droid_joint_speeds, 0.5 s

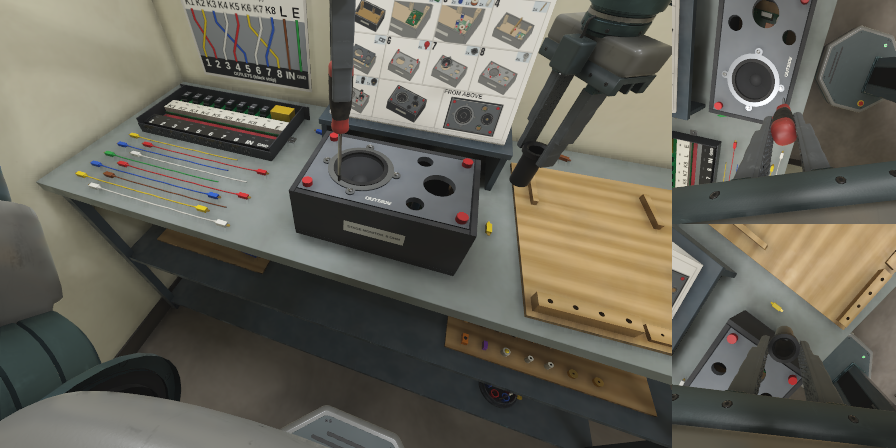R joints 125 27 -115 95 -59 81 118, 606 -139 1037, -1 0 -100, -86 -51 1, 41. L joints 137 34 -110 106 128 -89 -2, 507 156 1135, 0 0 -100, -92 -39 0, 28. Torso joints 602. Base. Camera 128 24 1322, 60 22 -77, 34 -94 0

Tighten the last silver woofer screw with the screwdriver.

[-0.14, -0.51, 0.08, -0.56, 0.09, 0.05, -0.01, 0.76, 0.23, 0.08, -0.25, 0.13, 0.10, 0.09, 1.02, 0.86, -0.001, 0.000, 0.001, 0.000]
